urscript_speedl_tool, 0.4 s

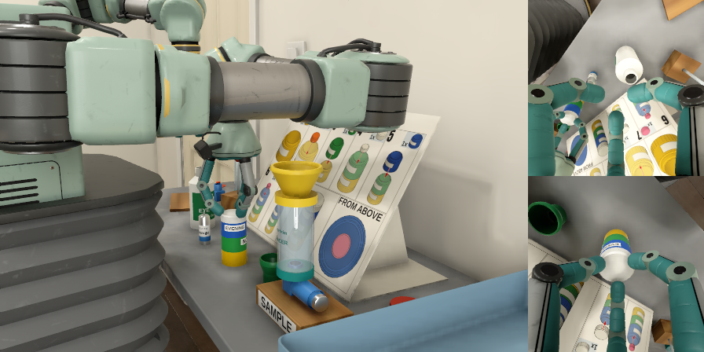R -52 240 813, 0 100 0, -55 0 84, 30, tips 0 -22 145, 22 11 146, -18 13 145. L -152 141 984, 1 100 0, -16 0 99, 28, tips 0 22 132, 19 -11 132, -19 -11 132. Base. Camera 340, 0 22 98, 100 0 0

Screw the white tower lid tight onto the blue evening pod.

speedl(in_tool([0.000, 0.000, 0.000, 0.00, 0.00, 0.03]), a=5) # right
rq_move(202) # right
set_thumb([0.000, 0.000, 0.000]) # right
set_index([0.000, 0.000, 0.000]) # right
set_middle([0.000, 0.000, 0.000]) # right
speedl(in_tool([0.000, 0.000, 0.000, 0.00, 0.00, 0.00]), a=5) # left
rq_move(205) # left
set_thumb([0.000, 0.000, 0.000]) # left
set_index([0.000, 0.000, 0.000]) # left
set_middle([0.000, 0.000, 0.000]) # left
set_base([0.000, 0.000, 0.000])
